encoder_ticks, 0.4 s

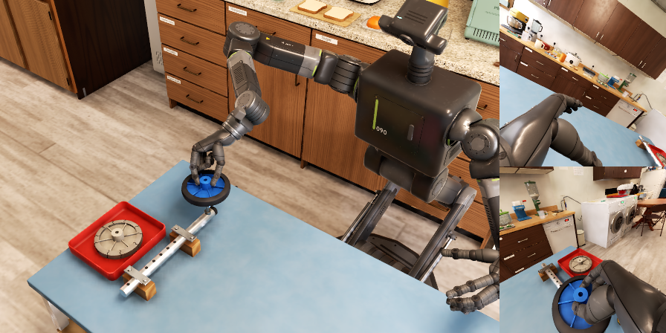R joints 121 53 -111 112 -129 67 -44, 600 -229 1016, 51 41 -75, 63 -78 0, 14, tips 15 25 124, 15 63 125, 7 45 62, -10 43 56, -22 42 51. L joints 22 37 37 124 67 -79 62, 467 369 1074, 55 -76 -35, -83 -55 -10, 96, tips 15 12 123, 21 -106 124, 4 -106 125, -13 -107 122, -28 -104 102. Torso joints 222. Base. Camera 1184 543 1899, -52 -54 -66, -72 70 0
3430,2647,782,3319,583,2809,1542,14,15,25,124,15,63,125,7,45,62,-10,43,56,-22,42,51,2301,2465,2465,3455,2809,1151,2748,96,15,12,123,21,-106,124,4,-106,125,-13,-107,122,-28,-104,102,222,0,0,2048

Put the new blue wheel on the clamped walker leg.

3419,2635,777,3314,570,2814,1544,0,18,43,119,18,47,120,7,45,62,-11,42,56,-21,42,51,2301,2465,2465,3455,2809,1151,2748,96,15,12,123,21,-106,124,4,-106,125,-13,-107,122,-28,-104,102,222,0,0,2048
